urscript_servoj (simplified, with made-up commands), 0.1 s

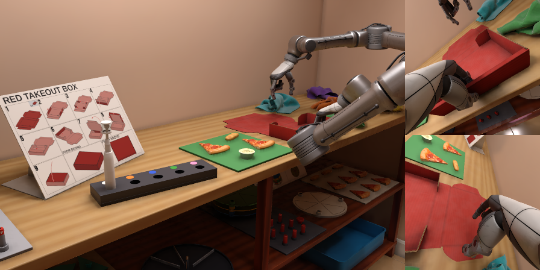R joints 79 61 -75 97 94 -57 -1, 697 -219 1005, -10 -14 -99, 60 78 -17, 46, tips 12 8 133, 16 94 134, 6 47 80, -11 44 72. L joints 47 15 -76 131 12 -116 88, 426 -66 903, 1 0 -100, -99 15 -1, 3, tips 18 -44 131, 25 -63 135, 6 -64 135, -12 -65 131. Torso joints 728. Base. Camera -68 1410 1360, 57 -77 -30, -80 -60 0
right: servoj([1.3737, 1.0679, -1.3102, 1.6928, 1.6389, -0.9987, -0.0232])
right: rq_move(142)
right: set_thumb([0.012, 0.008, 0.133])
right: set_index([0.016, 0.094, 0.134])
right: set_middle([0.006, 0.047, 0.080])
right: set_ring([-0.011, 0.044, 0.072])
left: servoj([0.8124, 0.2663, -1.3286, 2.2920, 0.2035, -2.0224, 1.5389])
left: rq_move(247)
left: set_thumb([0.018, -0.044, 0.131])
left: set_index([0.025, -0.063, 0.135])
left: set_middle([0.006, -0.064, 0.135])
left: set_ring([-0.012, -0.065, 0.131])
set_torso([0.728])
set_base([0.000, 0.000, 0.0000])

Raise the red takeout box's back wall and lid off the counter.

right: servoj([1.3744, 1.0674, -1.3095, 1.6900, 1.6413, -1.0001, -0.0257])
right: rq_move(141)
right: set_ring([-0.010, 0.044, 0.071])
left: servoj([0.8515, 0.2838, -1.3764, 2.3005, 0.2430, -2.0143, 1.6144])
left: rq_move(255)
left: set_thumb([0.021, -0.074, 0.115])
left: set_index([0.022, -0.042, 0.125])
left: set_middle([0.006, -0.054, 0.130])
left: set_ring([-0.011, -0.061, 0.129])
set_torso([0.727])
set_base([0.006, 0.001, 0.0004])
